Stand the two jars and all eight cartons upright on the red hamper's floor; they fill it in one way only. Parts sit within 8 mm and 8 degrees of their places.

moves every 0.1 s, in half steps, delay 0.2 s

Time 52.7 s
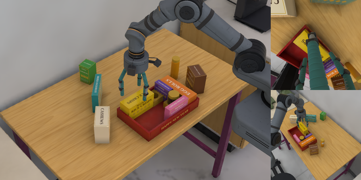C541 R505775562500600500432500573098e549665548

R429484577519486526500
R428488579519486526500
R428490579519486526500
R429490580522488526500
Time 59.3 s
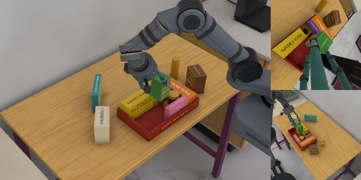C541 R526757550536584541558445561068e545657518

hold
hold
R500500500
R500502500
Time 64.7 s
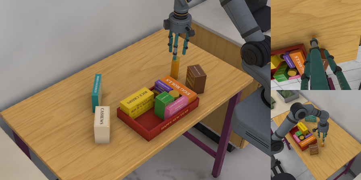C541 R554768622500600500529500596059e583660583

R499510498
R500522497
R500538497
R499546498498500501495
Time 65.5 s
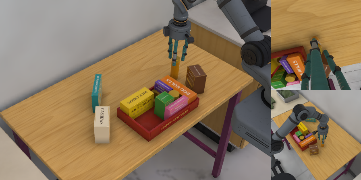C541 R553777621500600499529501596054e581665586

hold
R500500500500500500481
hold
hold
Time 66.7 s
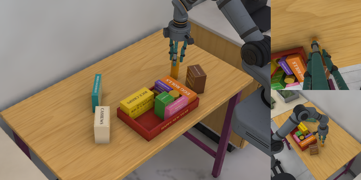C541 R554778621500600500529500596039e580665586

hold
R496470493500498500500
R491438486
R485416473500496500500
R478410461500494500500
R469416448500490500500
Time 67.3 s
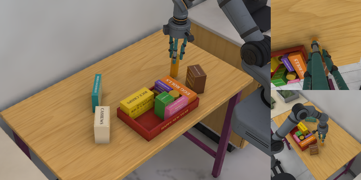C541 R553772620500600500528500596039e581661583

R460430434499488498500
R453452422499488498500
R448474413500486500500
R447490409500484500500
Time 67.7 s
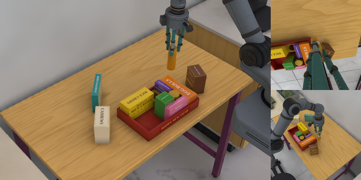C541 R546754609500600500522500598039e582651571

R447496409499484498500
R451500416499486498500
R457504429498488501500
R468510446498492501500
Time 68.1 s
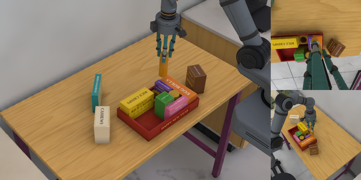C541 R535751590500600500510500599039e576648559

R476512462498494501500
R489510481
hold
hold
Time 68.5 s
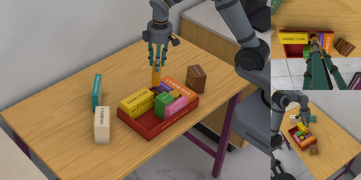C541 R527753577500600500504500600039e571648553

hold
R500502500
R498508501
R498522501
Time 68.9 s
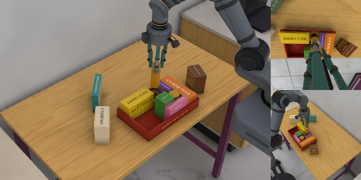C541 R527754577500600500503500600039e571648553

R500536500
R500544500
R500544500
R500544500
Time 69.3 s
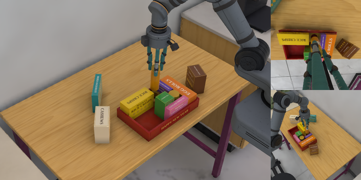C541 R527757577500600499503501600039e569650554

R500544500
R500544500
R500540500
R500530500
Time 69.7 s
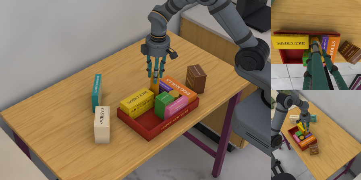C541 R527769577500600500503500600039e564654557

R502516499
R502506499
hold
hold
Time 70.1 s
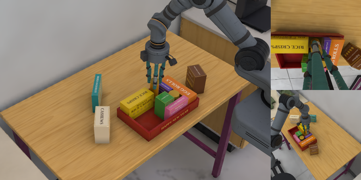C541 R527776577500600499503501600039e561658558

R500500500500500500517
hold
hold
hold
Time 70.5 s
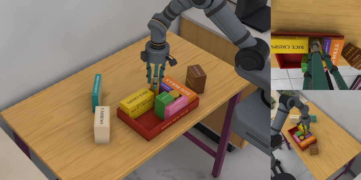C541 R527776577500600499503501600039e561658558

hold
hold
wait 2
R500460500
R494422500500496500522
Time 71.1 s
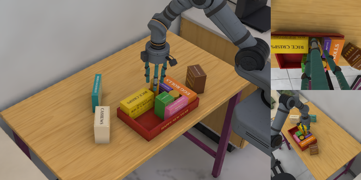C541 R527776577500600500503500600056e561658558

R471428496501476504500
R441460489501456507500
R422488487504446507500
R414502488505444509500
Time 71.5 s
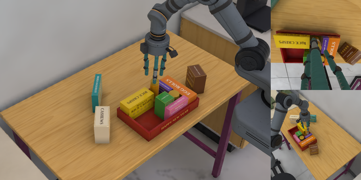C541 R524764576498600500496500600061e566653555

R417506488505442509500
R420506489506442510500
R419506487507442512500
R417506488509442511500
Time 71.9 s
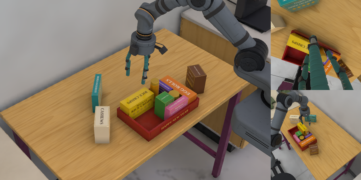C541 R509763574493600500460497592078e558658553

R417506488510444512500
R417508488510444512500
R417506488512444511500
R419506490515446511500
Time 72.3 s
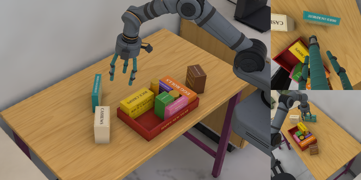C541 R489765571485599501422487561078e550666552

R427508491513450510500
R438510492511458509500
R451514494509468508500
R463516497508476506500
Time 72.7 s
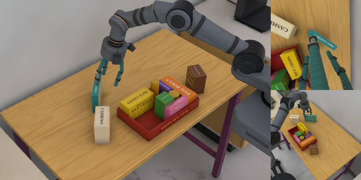C541 R472767568478597502405478523078e542677549

R479512500504486505500
hold
hold
R500498500501502502500
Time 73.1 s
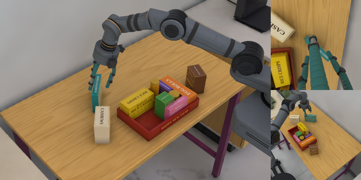C541 R464770567474597502404474503078e538685548

hold
hold
R498512501497500500500
R495524504
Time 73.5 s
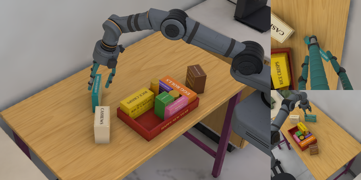C541 R463770567473596502404473503078e538684548

R490542503497500500500
R484550500498500501495
R487540500
R492522499
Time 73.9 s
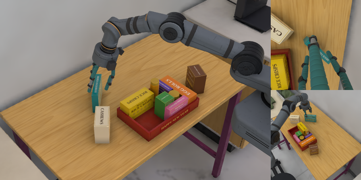C541 R463775568473596501404473504078e536689549

R497508503
hold
hold
R499500498500500500472
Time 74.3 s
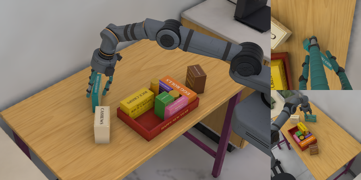C541 R461781568473596500404473504073e535695549

hold
hold
hold
hold
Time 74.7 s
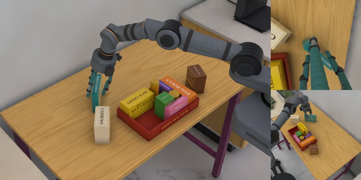C541 R460781568473596500404473504066e535695549

hold
hold
hold
R500500500500500500490
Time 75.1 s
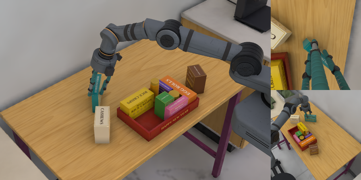C541 R461781568473596500404473504049e535695549

hold
R498496501
R497486500
R497476500
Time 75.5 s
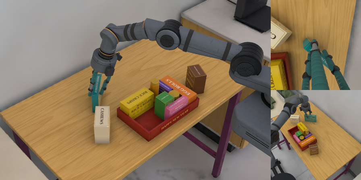C541 R461781568473596500404473504048e535695548

R498464501
R501458502
R501472502500500500496
hold
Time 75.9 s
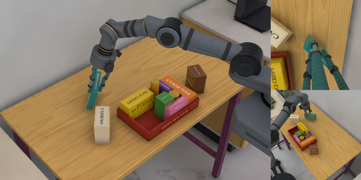C541 R460775568473596500404473504042e535693548

R500500500
hold
hold
hold
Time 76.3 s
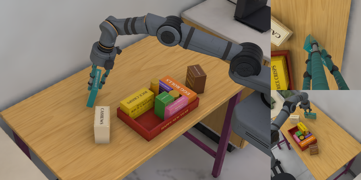C541 R460773568473596500404473504042e535691548

hold
R518474493502508499500
R537450482500516494500
R561438470499526490500
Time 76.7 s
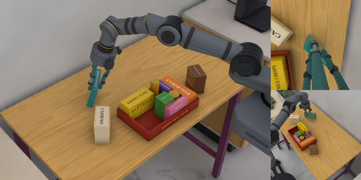C541 R461772568473596500404473505042e535691548

R577444464498532486500
R581448466498534486500
R582450468496536485500
R585450471494536484500
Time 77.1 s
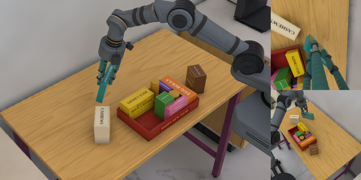C541 R474760562480598505405479525041e543672544

R585450471493536485500
R585456473493536485500
R584462476493536485500
R578474481494532487500
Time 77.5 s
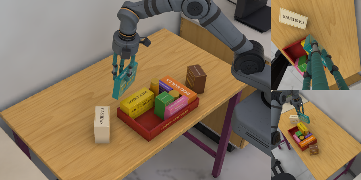C541 R492749555490599505414489550041e553657540

R570486483494528490500
R555502488492524491500
R539512491494518492500
R522510495
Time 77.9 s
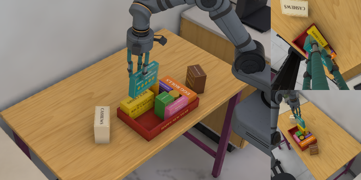C541 R508744551498600502428497569042e562649538

hold
hold
hold
R498508501502500499500
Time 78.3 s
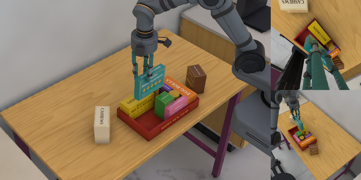C541 R512745550501600500432501573042e564648539

R500518503500500497500
R500530503500500497500
R498538501
R500542500
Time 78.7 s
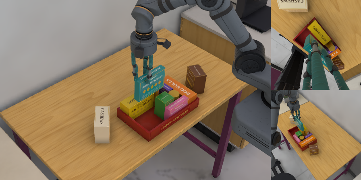C541 R512748551502600500432502573042e563649539

R502544499
R503544497
R503542497
R502542496
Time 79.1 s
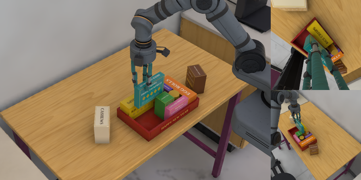C541 R512757551503600500432502573042e559652540

R500542497
R500542500
R500540503
R498528504
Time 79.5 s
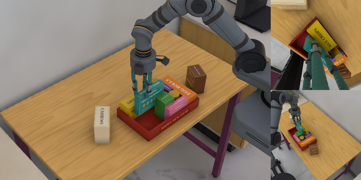C541 R512768550503600500431502573042e556656541

R498516504
R500512503
R504512505
R514512514
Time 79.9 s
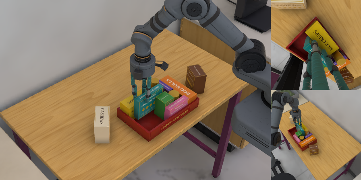C541 R512774551503600500432502573041e553659542

R522512523
R527510527
R526510525
R517510517
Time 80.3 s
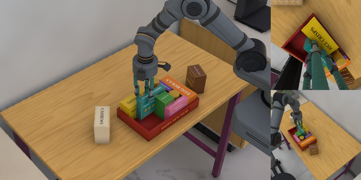C541 R515776554502600500432502573041e553660544

R506508508
R501504502
R500502500
hold
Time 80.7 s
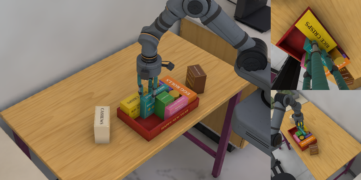C541 R519779557503600500432502573041e555660547

hold
R500502500500500500518
hold
hold
R500502500
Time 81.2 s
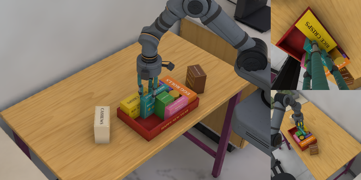C541 R519779557502600500432502573042e555660547

hold
hold
hold
hold
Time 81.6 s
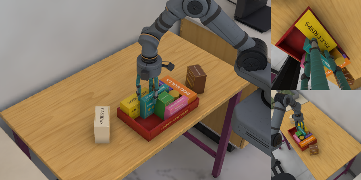C541 R519779557502600500432502573060e554660547

R500478500
R497458497500502500529
R480448483500510500500
R459452469500518500500
R439472455500526500500
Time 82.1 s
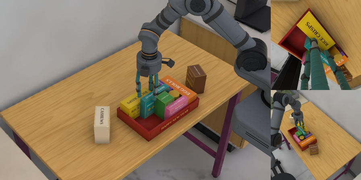C541 R519774557502600500432501573060e556658546

R427494444500530500500
R424506441500532500500
R423508442501534502500
R424508444501534502500
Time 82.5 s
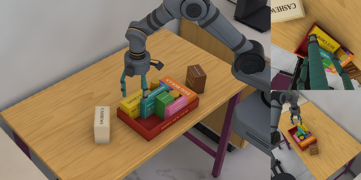C541 R504768546502600500449502586089e552659539

R424508444500532503500
R426508442500532503500
R427508444500532503500
R434508449500528503500
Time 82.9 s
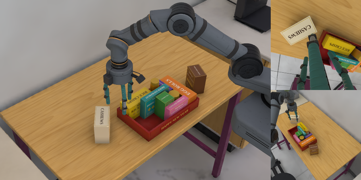C541 R488770534502600499473501596089e540668530

R443510459500524503500
R456514469500518503500
R468516477501512502500
R481512487501506502500
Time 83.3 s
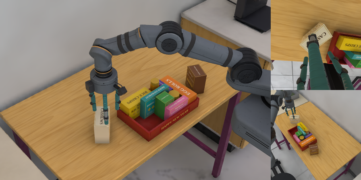C541 R475772523502600499494501600089e531680521

hold
R498500501500500503500
hold
hold
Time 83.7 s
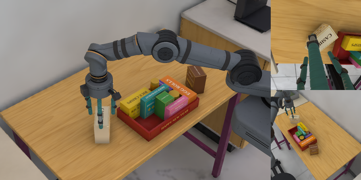C541 R471774521501600500498500600089e528687518

R498510501
R498522504
R498532504
R498536501498500501495
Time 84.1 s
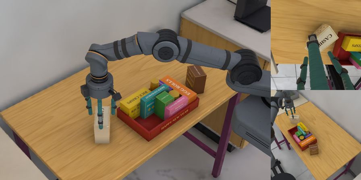C541 R471775521501600499498501600089e528686518

R500530500
R500520500
R498508501
R500502500
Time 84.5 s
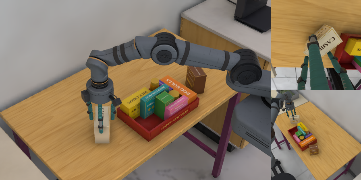C541 R471782522500600499498501600084e527690519

hold
R500500500500500500482
hold
hold
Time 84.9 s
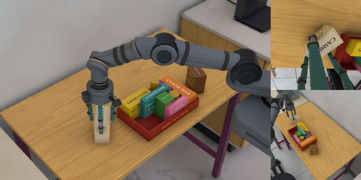C541 R471783522500600499498501600084e527690519

hold
hold
hold
R500500500500500500496
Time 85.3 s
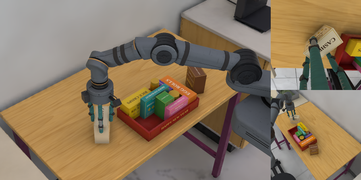C541 R471783522500600499498501600069e527691519

hold
hold
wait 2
R511470501500496500500
R523440502500490500500
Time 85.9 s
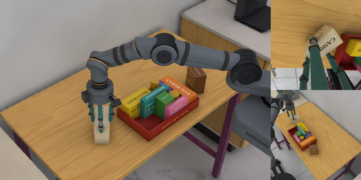C541 R471783522500600499498501600068e527691519

R538414508501484502500
R556408508502478499500
R567412509502472499500
R574422511500468497500
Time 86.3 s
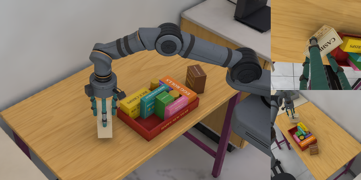C541 R476772522499600499491501600068e532678520

R582440514500464497500
R587456516500462497500
R589472516500462497500
R587482516502462496500
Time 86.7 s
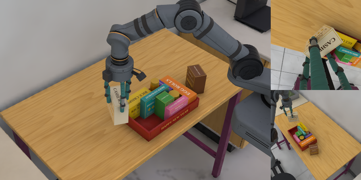C541 R491756525499600499467500594068e546658524

R580488514502466496500e556470521
R568492513500470497500
R554500512500476497500
R540508508500482497500
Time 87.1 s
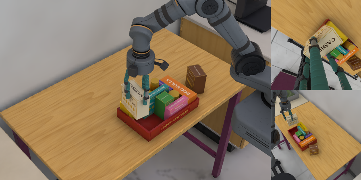C541 R510751528500600500443500582068e561648528

R521506503
R507502502500496500500
hold
R500498500500500500500
